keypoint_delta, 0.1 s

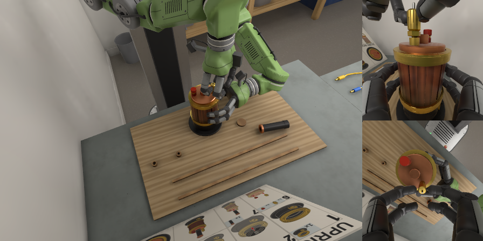R 52 435 407, 0 100 0, 51 0 86, 20, tips 19 -18 131, 18 18 131, -18 18 130, -18 -17 130. L 9 520 418, -94 4 -34, -34 0 94, 79, tips 18 45 146, 18 -50 147, -18 -50 146, -18 45 146. Base. Camera 620, -11 81 57, 99 13 0

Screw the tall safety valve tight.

R502500509520499489480500509t500499500i500501500m500500500r500500500 L500500500505500486495500514t500469493i500549490m500549489r500453486 B500500500
